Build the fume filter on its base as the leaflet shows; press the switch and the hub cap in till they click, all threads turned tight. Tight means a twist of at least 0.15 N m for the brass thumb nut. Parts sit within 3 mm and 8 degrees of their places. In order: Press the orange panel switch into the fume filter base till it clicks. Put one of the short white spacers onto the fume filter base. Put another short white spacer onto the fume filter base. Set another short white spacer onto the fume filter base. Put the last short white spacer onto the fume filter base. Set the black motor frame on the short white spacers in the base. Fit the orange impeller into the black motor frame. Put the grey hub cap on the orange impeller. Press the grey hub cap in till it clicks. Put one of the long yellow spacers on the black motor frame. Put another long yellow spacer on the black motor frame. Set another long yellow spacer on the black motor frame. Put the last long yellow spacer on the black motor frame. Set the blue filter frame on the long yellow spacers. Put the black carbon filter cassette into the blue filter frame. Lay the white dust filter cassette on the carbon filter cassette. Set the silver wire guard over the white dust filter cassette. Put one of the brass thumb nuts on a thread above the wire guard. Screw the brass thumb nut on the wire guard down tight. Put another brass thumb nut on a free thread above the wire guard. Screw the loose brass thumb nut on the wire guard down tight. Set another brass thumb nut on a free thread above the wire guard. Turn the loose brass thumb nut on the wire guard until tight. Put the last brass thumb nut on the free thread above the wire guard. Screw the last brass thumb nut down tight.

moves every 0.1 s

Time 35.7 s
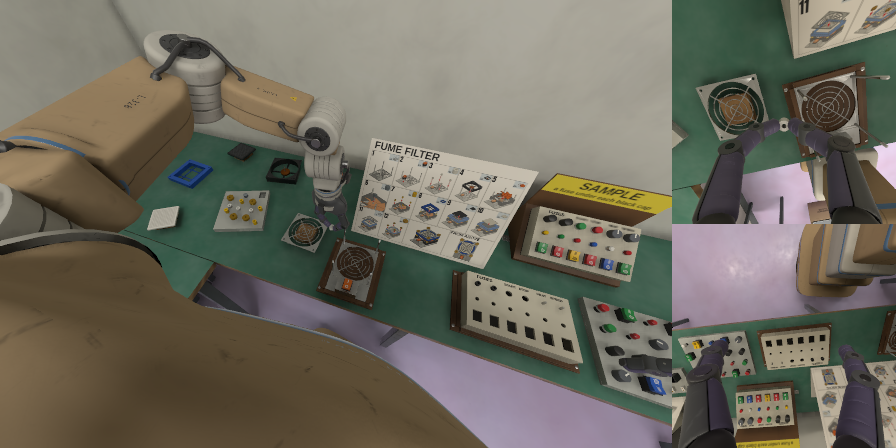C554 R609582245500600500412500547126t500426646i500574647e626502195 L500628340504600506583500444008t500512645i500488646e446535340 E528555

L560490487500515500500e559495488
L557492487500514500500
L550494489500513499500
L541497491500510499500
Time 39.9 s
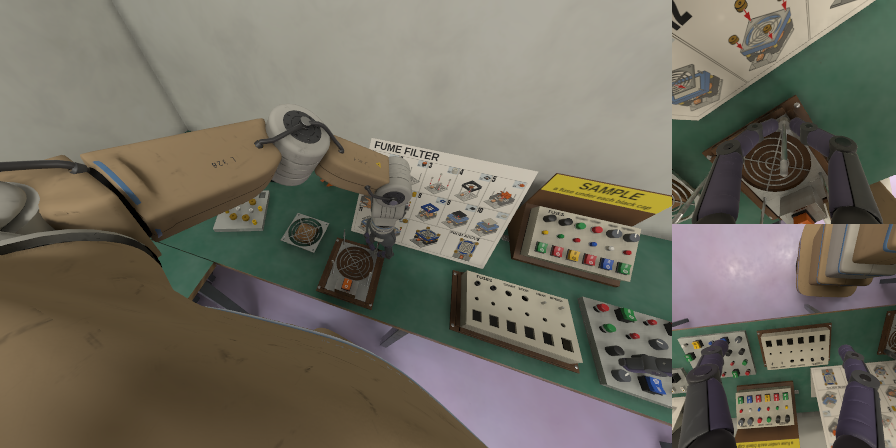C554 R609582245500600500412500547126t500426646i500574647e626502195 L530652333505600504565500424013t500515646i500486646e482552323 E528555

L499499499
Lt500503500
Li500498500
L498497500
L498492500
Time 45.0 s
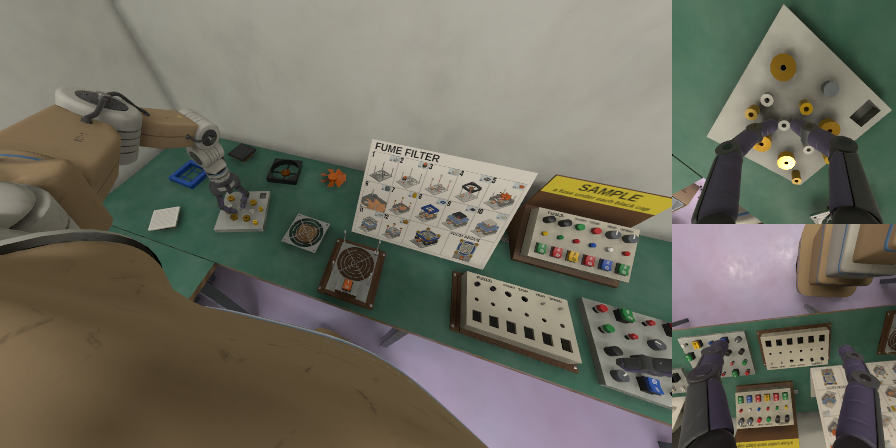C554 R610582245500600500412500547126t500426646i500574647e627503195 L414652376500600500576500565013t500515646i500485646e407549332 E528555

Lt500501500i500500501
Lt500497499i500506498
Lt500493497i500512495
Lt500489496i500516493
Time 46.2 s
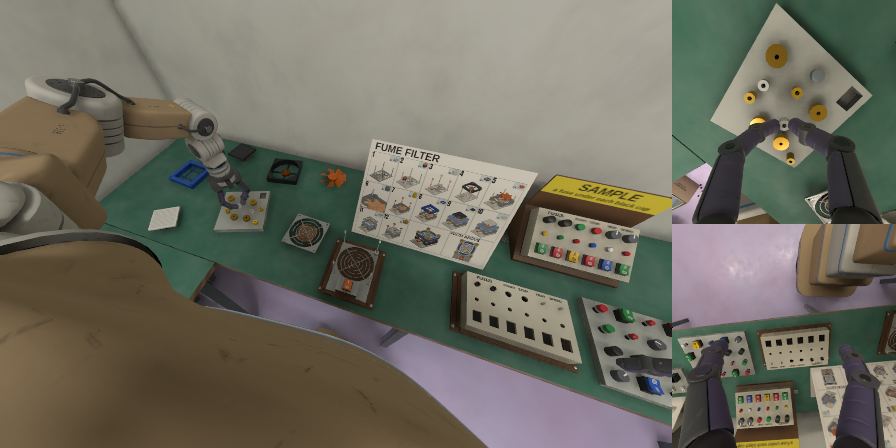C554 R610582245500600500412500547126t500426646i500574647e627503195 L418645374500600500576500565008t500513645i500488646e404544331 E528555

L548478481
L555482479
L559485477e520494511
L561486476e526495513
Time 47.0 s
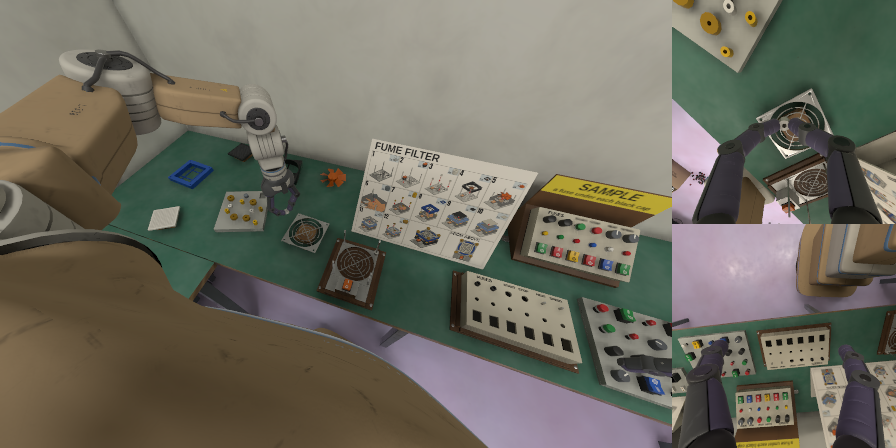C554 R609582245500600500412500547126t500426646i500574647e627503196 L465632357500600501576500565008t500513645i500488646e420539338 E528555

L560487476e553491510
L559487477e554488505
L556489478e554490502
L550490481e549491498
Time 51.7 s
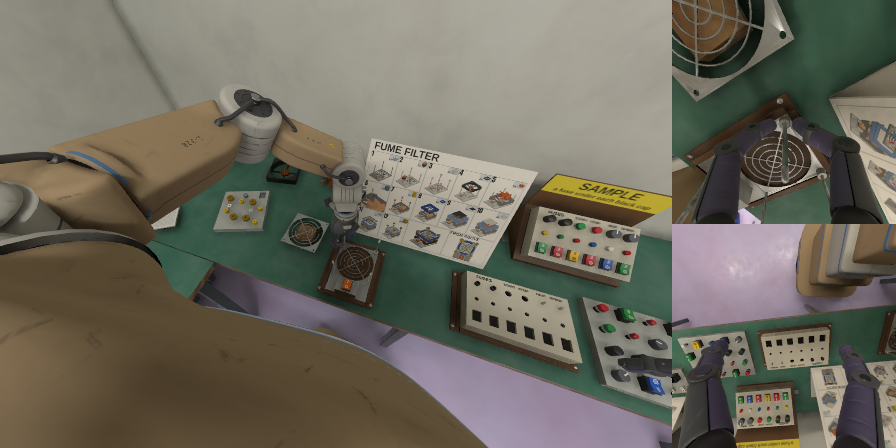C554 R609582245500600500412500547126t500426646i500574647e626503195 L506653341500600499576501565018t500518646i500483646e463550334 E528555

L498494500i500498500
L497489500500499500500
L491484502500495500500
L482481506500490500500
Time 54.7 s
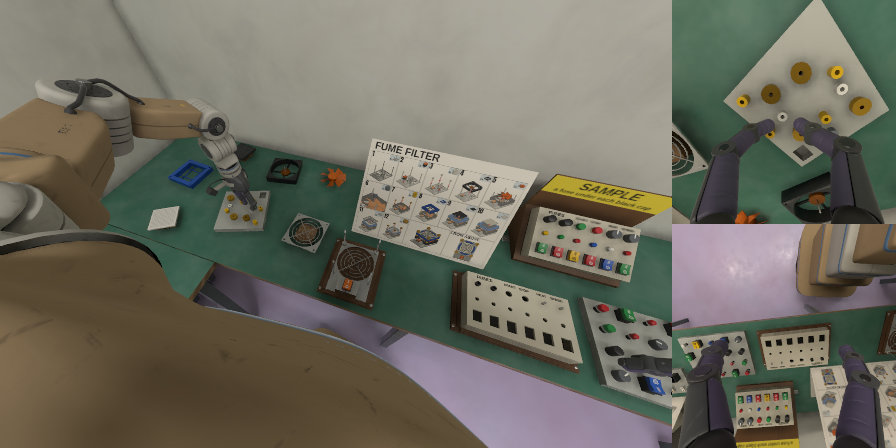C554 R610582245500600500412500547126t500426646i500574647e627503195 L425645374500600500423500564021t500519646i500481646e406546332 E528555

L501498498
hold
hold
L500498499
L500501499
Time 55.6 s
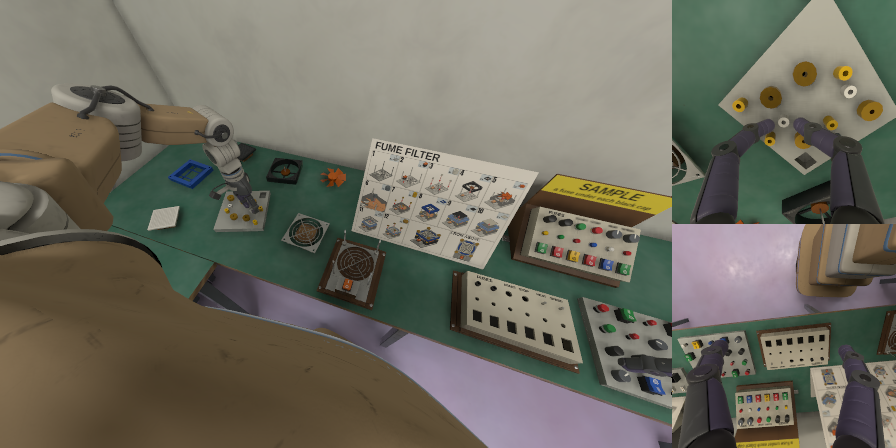C554 R610582245500600500412500547126t500426646i500574647e627503195 L426650374500600500423500564021t500519646i500482646e408548332 E528555

L500506499
L500503498t500496500i500505500
Lt500496500i500505500
L500499499t500496500i500505500
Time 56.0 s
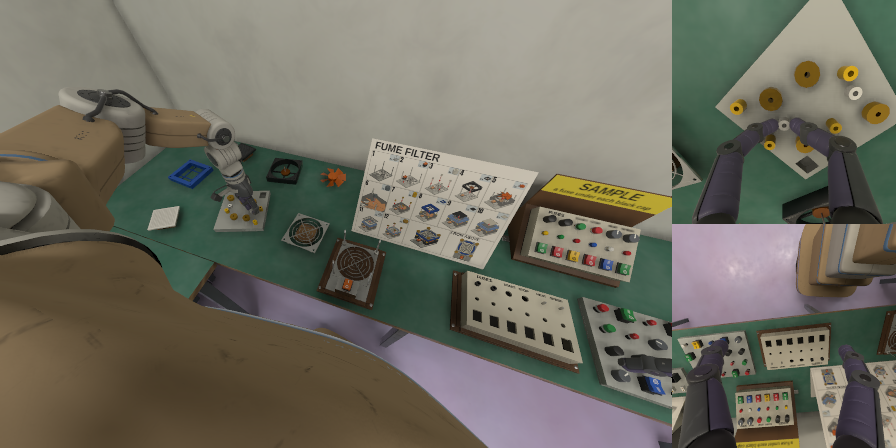C554 R610582245500600500412500547126t500426646i500574647e627503195 L426652374500600500423500564012t500515646i500486647e409549333 E528555

Lt500499500i500501500
Lt500496498i500507497
Lt500492496i500513494
Lt500490495i500516493
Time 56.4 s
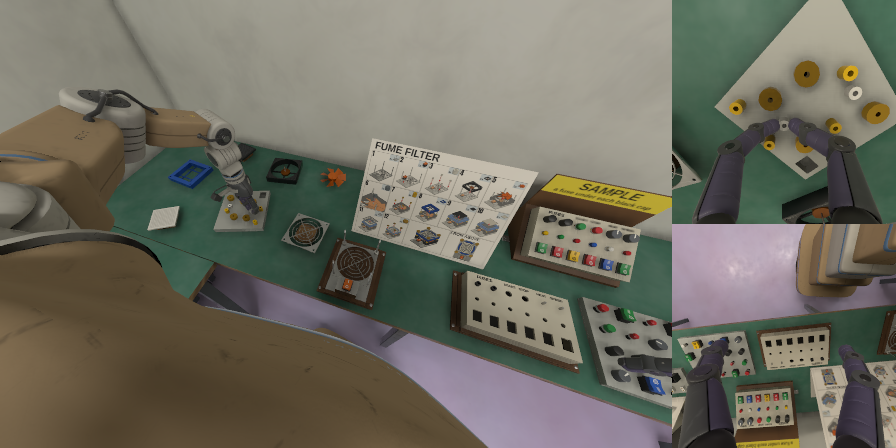C554 R610582246500600500412500547126t500426646i500574647e627503195 L426652374499600500423500564008t500513645i500488646e409549333 E528555

hold
L500498499
L500493498
L502487497
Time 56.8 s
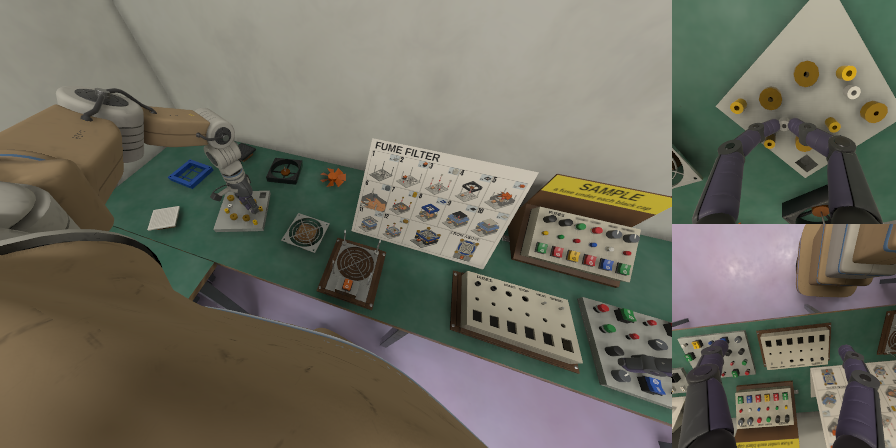C554 R610582245500600500412500547126t500426646i500574647e627502195 L426650373499600500423499564008t500513645i500488646e409549332 E528555

L508479493500498500500
L515475487500496500500
L527474478500494500500e494485499
L537476470499493499500
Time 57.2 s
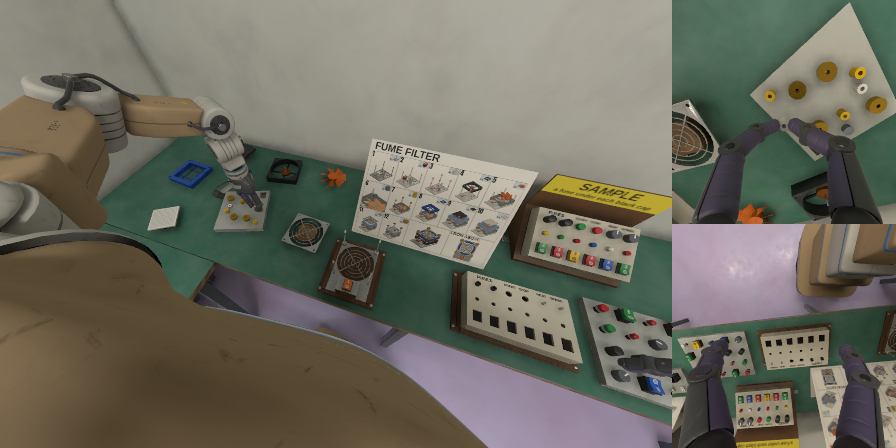C554 R610582245500600500412500547126t500426646i500574647e627503195 L434641367500600501419499559008t500513645i500488646e405544331 E528555

L546479462499491500500
L551482459499489500500
L554484457499489500500
L555485456499489499500e529496513
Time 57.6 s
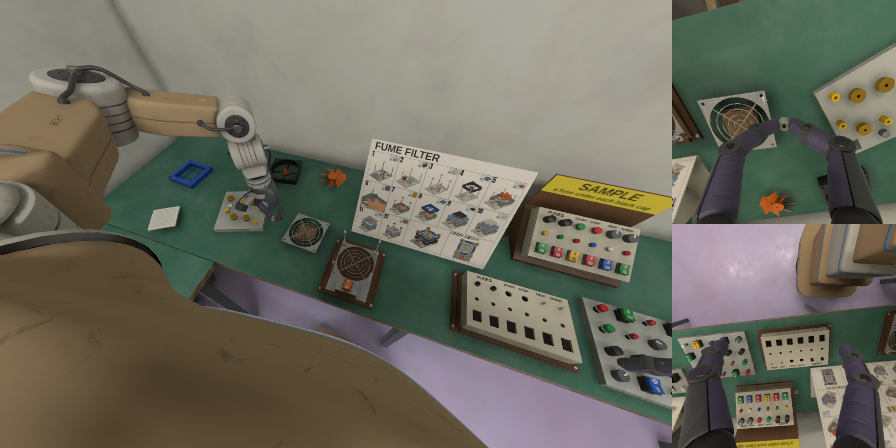C554 R610582246500600500412500547126t500426646i500574647e627503196 L455634351500600500411499546008t500513645i500488646e408542333 E528555

L554486456499489499500e538491515
L553485457499489500500e548484516
L552486458499489500500e553483513
L551486458499489500500e557483509
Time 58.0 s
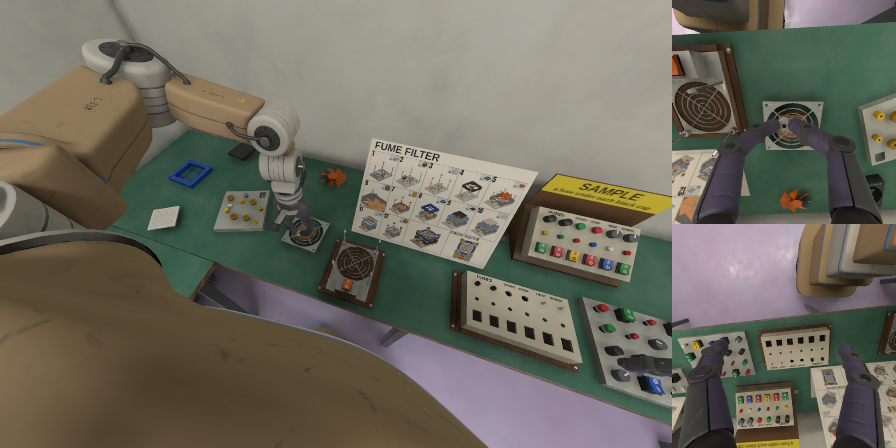C554 R609583246500600500412500547126t500426646i500574647e627503196 L476629334500600500405500532008t500513645i500488646e426538339 E528555

Re499498502 L549487460499489499500e559484504
L542491464499490500500e553491499
L536493471500492499500e543497498
L528498476500494499500e536498495
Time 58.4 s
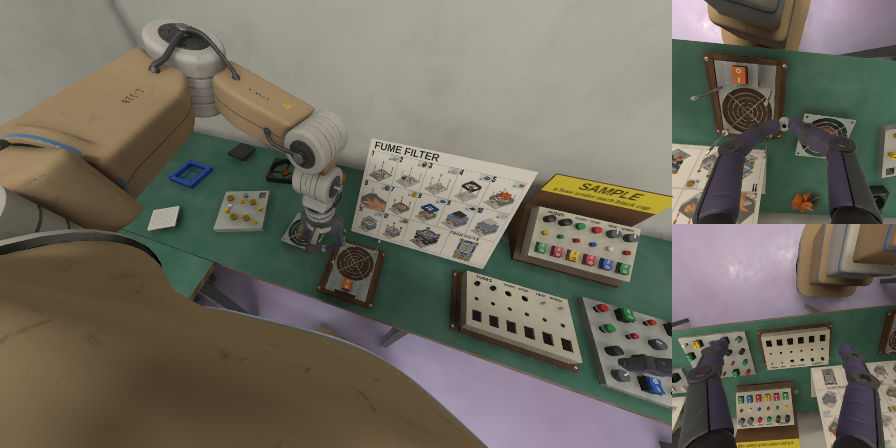C554 R609582246500600500412500547126t500426646i500574647e626502196 L493626320500600501402500520008t500513645i500488646e448533340 E528555

L518504484499495499500e526495495
L511507490
L505508496
L501507498
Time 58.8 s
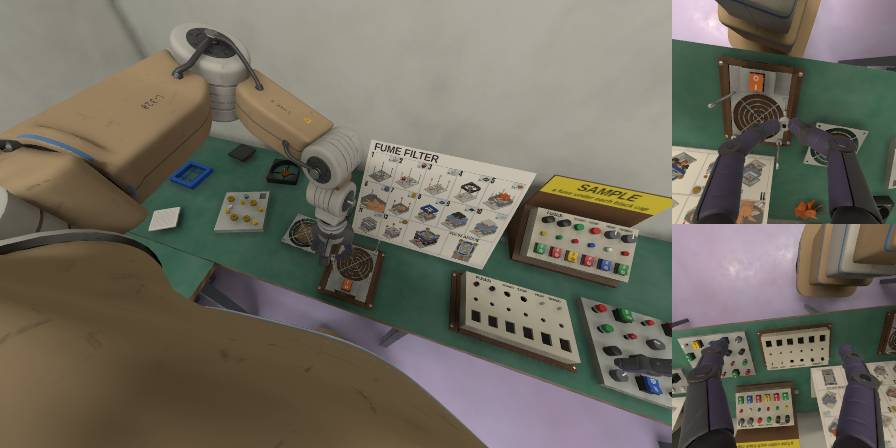C554 R609583246500600500412500547126t500426646i500574647e626503196 L498630317500600500401500517008t500513645i500488646e456533338 E528555

hold
hold
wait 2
L498499500
L497500500
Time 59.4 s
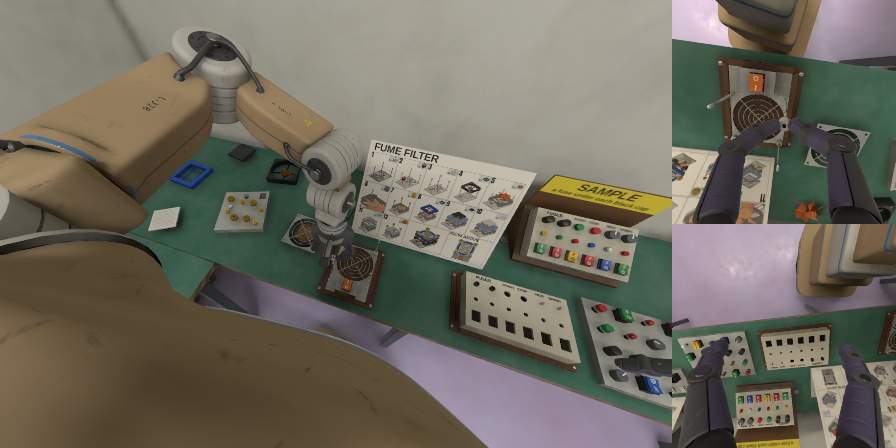C554 R609583246500600500412500547126t500426646i500574647e626503196 L498630317500600500401501517008t500513645i500488646e456534338 E528555

hold
L498499500
hold
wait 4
L499500499
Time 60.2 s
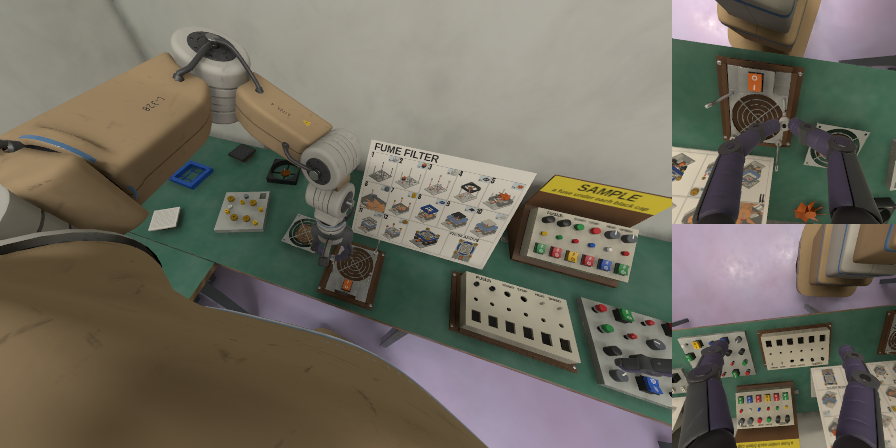C554 R609583246500600500412500547126t500426646i500574647e626503196 L497630317500600500401501517008t500513645i500488646e456534338 E528555

L499503499
L498504499
L498504499
L499504499
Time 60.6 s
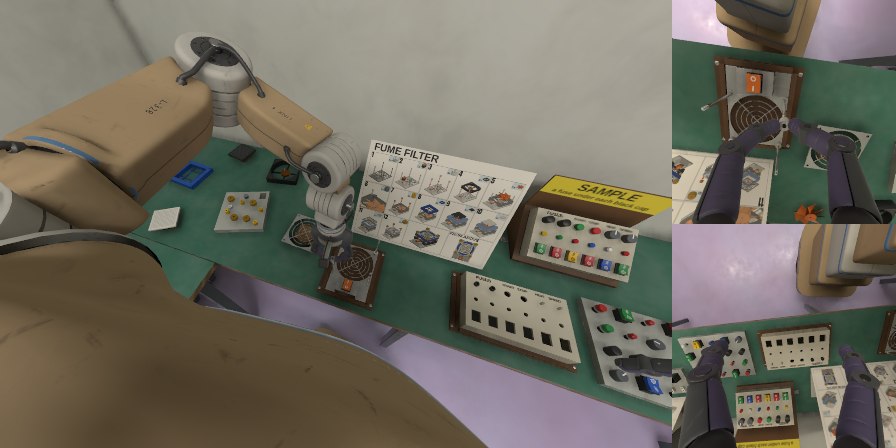C554 R609583246500600500412500547126t500426646i500574647e626503196 L497632317500600500401500517008t500513645i500488646e456536338 E528555

L499504499
L499504499
L499504499501499500500
L499504500
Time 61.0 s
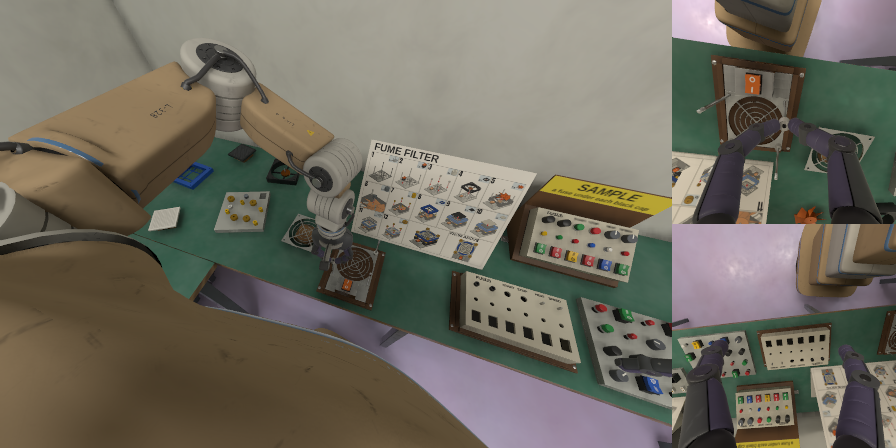C554 R609583246500600500412500547126t500426646i500574647e626503196 L497635317500600500401500516008t500513645i500488646e457537338 E528555

L498504500500500500500
L498503499
hold
hold
hold
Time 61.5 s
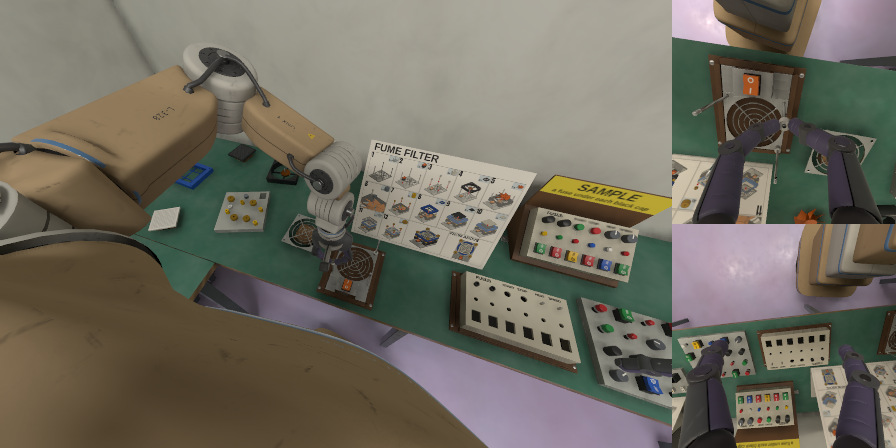C554 R609583246500600500412500547126t500426646i500574647e626503196 L497636317500600500401500516008t500513645i500488646e457538338 E528555

L499511500
L499523500
L498532500
L499533499t500493497i500512495
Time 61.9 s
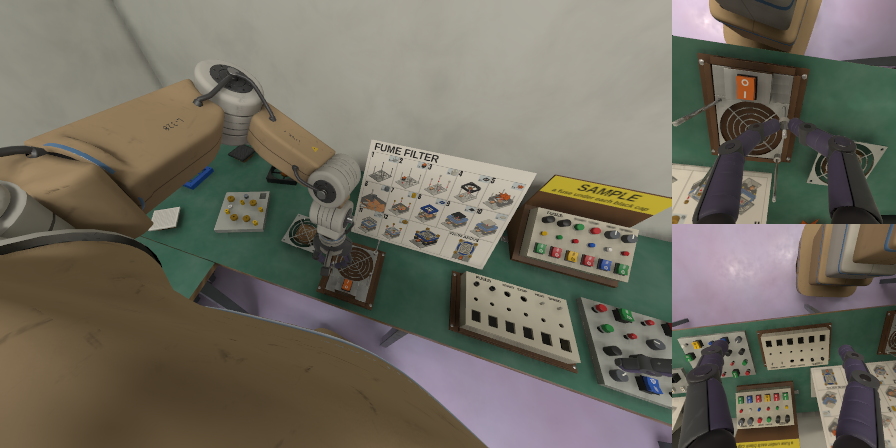C554 R609583246500600500412500547126t500426646i500574647e626503196 L497644317500600500401500516008t500513645i500488646e458544337 E528555

L498528499t500498499i500504498
L499520500t500501500i500499500
L499510500t500503500i500497500
Lt500504500i500496500
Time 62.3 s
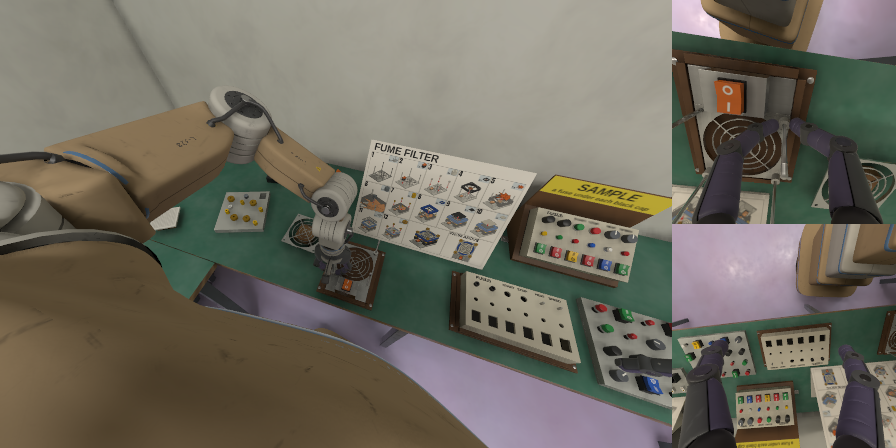C554 R609583245500600500412500547126t500426646i500574647e626503196 L497653317500600500401500516012t500515645i500486646e458551336 E528555

hold
L499499499i500497500
Lt500501500i500497500
Lt500501501
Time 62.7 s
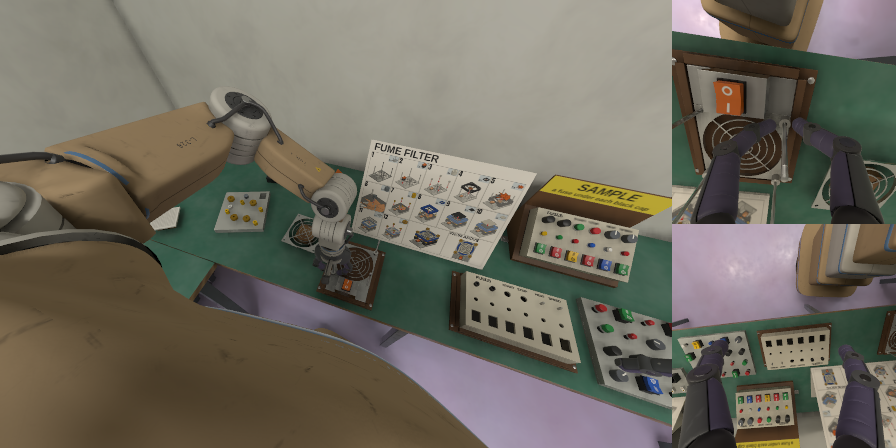C554 R609583246500600500412500547126t500426646i500574647e626503196 L497654317500600500401500516019t500518645i500483646e458551336 E528555

L498496500t500501501
L498490500e502491502
L499479500t500501500
L499467499
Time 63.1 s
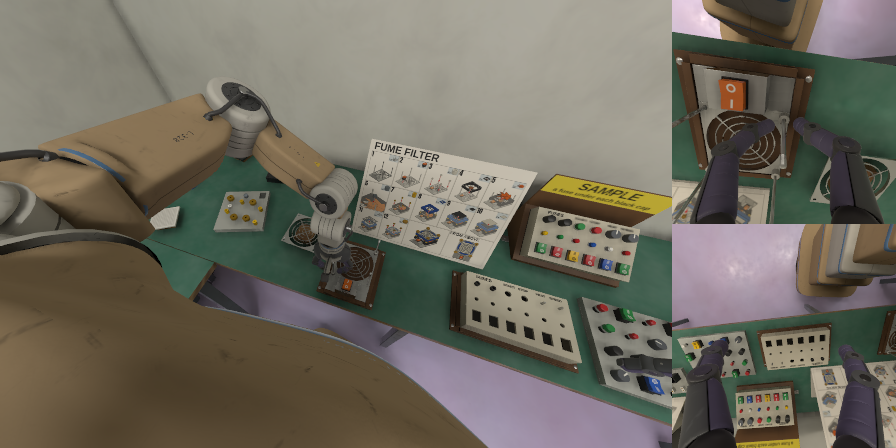C554 R609582245500600500412500547126t500426646i500574647e626502195 L497649317500600500401500516021t500519646i500481646e458547336 E528555

L498458500
L495453502
L489454506
L482459511500501501500i500500501
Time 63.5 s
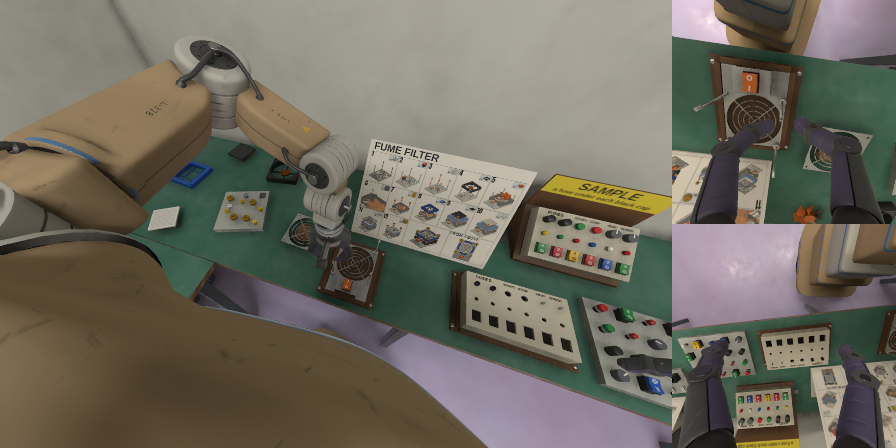C554 R609582246500600500412500547126t500426646i500574647e626502196 L496633317501600500401501516022t500520646i500481646e454535339 E528555

L472470517500502501500e468476504
L461484524e457485503
L452495531499502500500e445494501
L446504535500503500500e442501497
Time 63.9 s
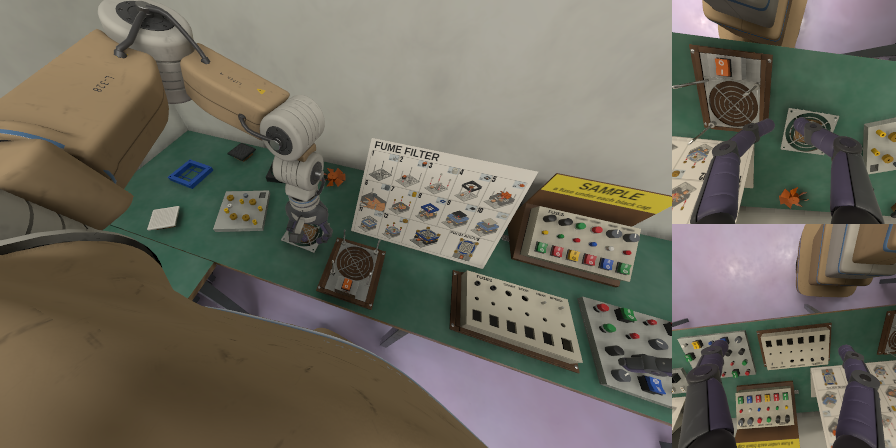C554 R609582246500600500412500547126t500426646i500574647e626502196 L481623328500600500402500519022t500520646i500481647e436528340 E528555

L443509536500503501500e444504493
L442511537500503501500e448507489
L442511537500503500500e452505486
L443511536501504500500e460505485
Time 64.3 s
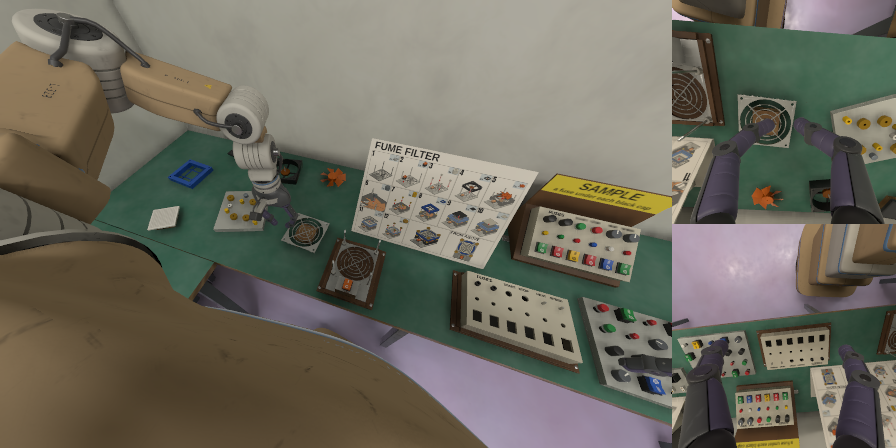C554 R610582246500600500412500547126t500426646i500574647e627502195 L458628343500600499403500523022t500520646i500481647e413530336 E528555

L444511537501504500500e464510485
L443511537501503501500e471514486
L442511537501503501500e479511489
L443511537501503501500e489507494
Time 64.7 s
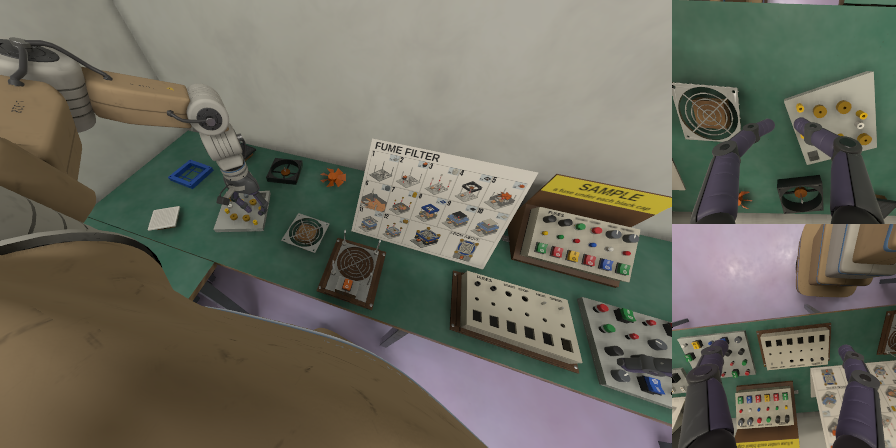C554 R610582246500600500412500547126t500426646i500574647e627502195 L435633359500600499404500527022t500520646i500481647e400534329 E528555

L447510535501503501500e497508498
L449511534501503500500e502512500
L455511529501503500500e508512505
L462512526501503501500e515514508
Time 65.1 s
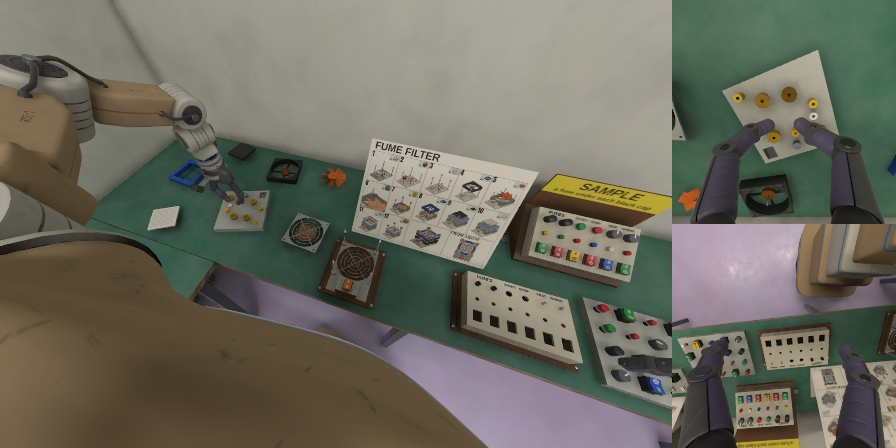C554 R610582246500600500412500547126t500426646i500574647e627502195 L414638373501600499405501531022t500520646i500481647e400538329 E528555

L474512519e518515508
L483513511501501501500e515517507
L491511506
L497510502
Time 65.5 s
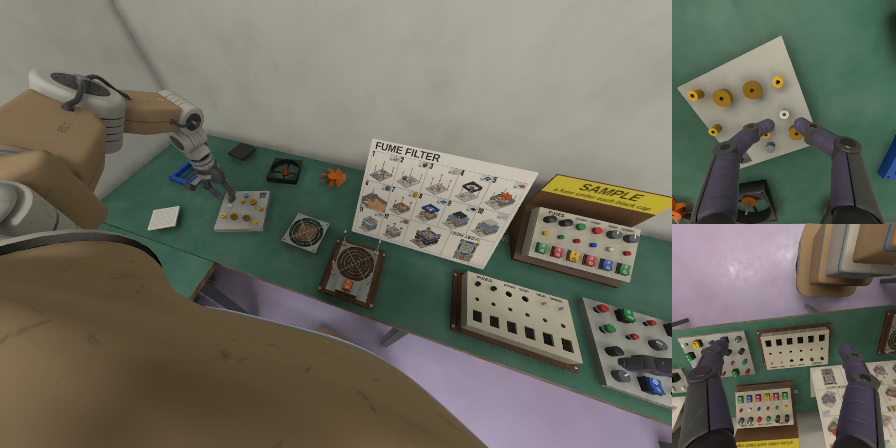C554 R610582245500600500412500547126t500426646i500574647e627502195 L405644379500600499406500533022t500520646i500481647e405544332 E528555

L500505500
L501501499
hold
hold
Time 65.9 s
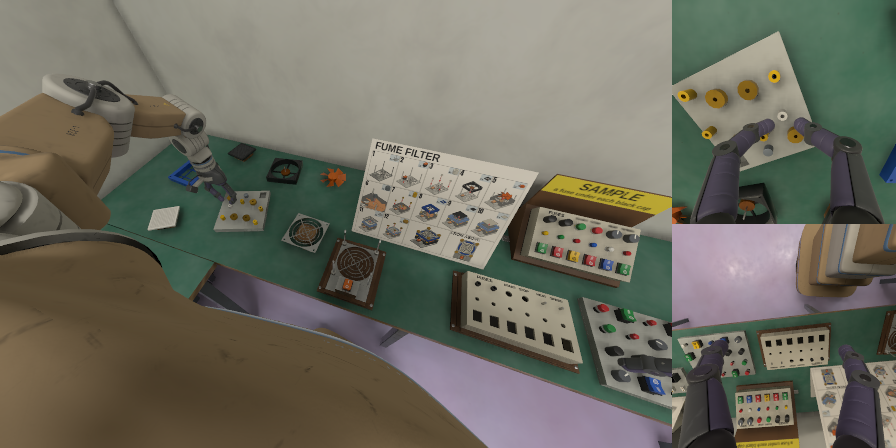C554 R610582245500600500412500547126t500426646i500574647e627502195 L405645379500600500406500533022t500520646i500481647e406545332 E528555

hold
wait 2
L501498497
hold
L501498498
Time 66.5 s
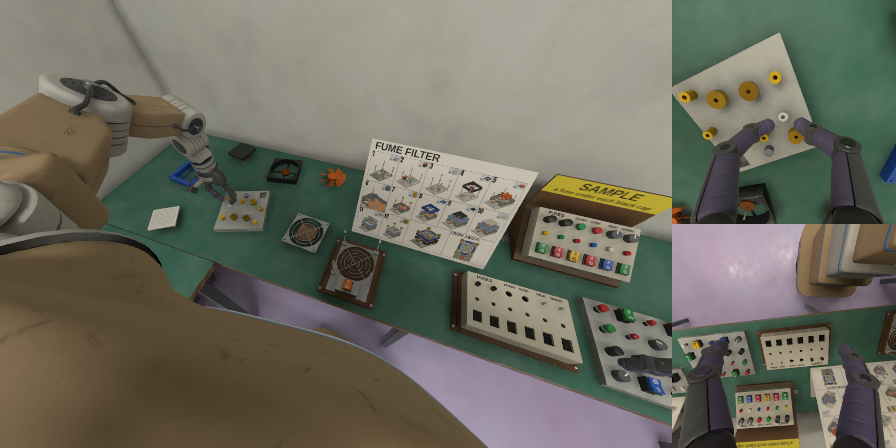C554 R610582245500600500412500547126t500426646i500574647e627502195 L405645379500600500406500533022t500520646i500481647e406545332 E528555

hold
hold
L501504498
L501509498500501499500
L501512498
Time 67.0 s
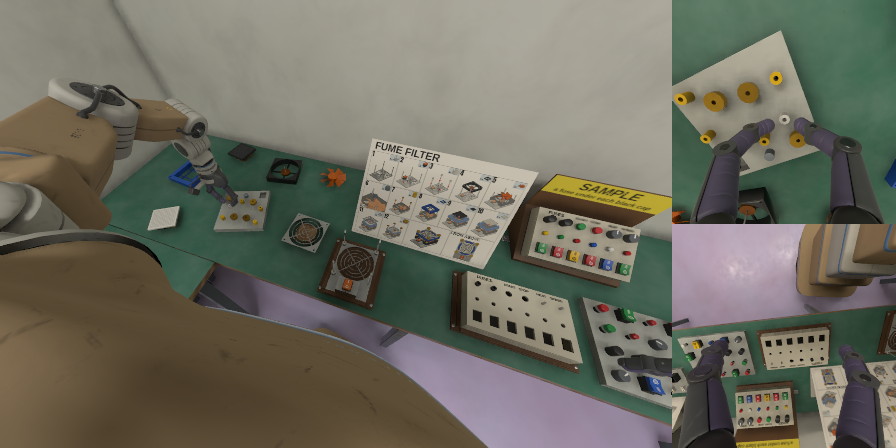C554 R610582246500600500412500547126t500426646i500574647e627502195 L405648379500600500406500533022t500520646i500481647e407547332 E528555

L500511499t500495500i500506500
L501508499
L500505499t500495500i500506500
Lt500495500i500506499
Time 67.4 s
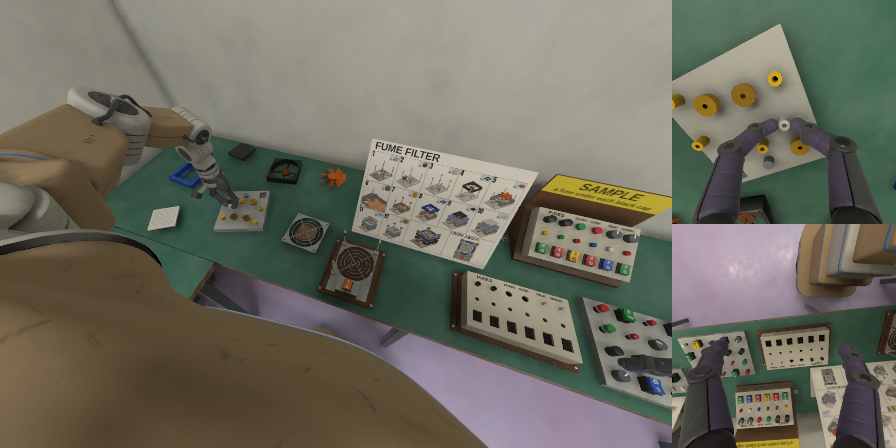C554 R610582245500600500412500547126t500426646i500574647e627502195 L406652379501600500406501534012t500515646i500486647e409550332 E528555

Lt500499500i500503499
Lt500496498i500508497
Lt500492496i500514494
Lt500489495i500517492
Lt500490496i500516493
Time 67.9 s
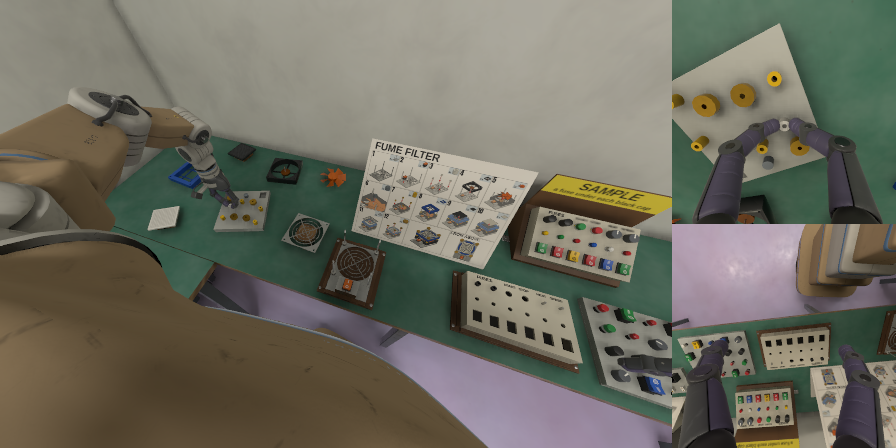C554 R610582246500600500412500547126t500426646i500574647e627502195 L405652379501600500406501534009t500513645i500488646e409550332 E528555

L500498498t500493498i500511496
L501493498t500496499i500507498
L503487497
L509480493
